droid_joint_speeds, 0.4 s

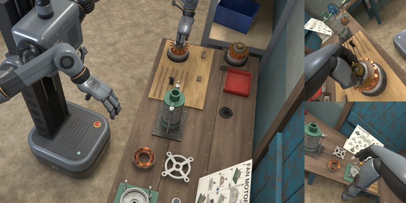R joints 40 102 -1 128 97 -85 48, 478 -288 1184, 0 0 -100, 100 0 0, 96, tips 17 -13 122, 29 106 123, 6 107 125, -18 107 121. L joints 87 91 -99 82 146 -70 -85, 535 423 920, -1 1 -100, -21 98 1, 39, tips 17 -18 124, 26 -74 125, 6 -72 124, -13 -42 56. Torso joints 589. Base. Camera 877 -877 2143, -20 56 -80, 91 41 5

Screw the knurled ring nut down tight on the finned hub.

[0.05, -0.02, -0.05, 0.00, -0.02, -0.02, 0.00, 0.00, 0.000, 0.000, 0.000, 0.000, 0.000, 0.000, 0.000, 0.000, 0.000, 0.000, 0.000, 0.000, 0.21, 0.57, -0.28, 1.00, -1.04, 1.20, 2.19, 0.49, 0.000, 0.004, 0.000, 0.003, -0.007, -0.001, 0.000, -0.017, 0.000, 0.000, 0.006, 0.019, 0.000, 0.000, 0.000, 0.000]
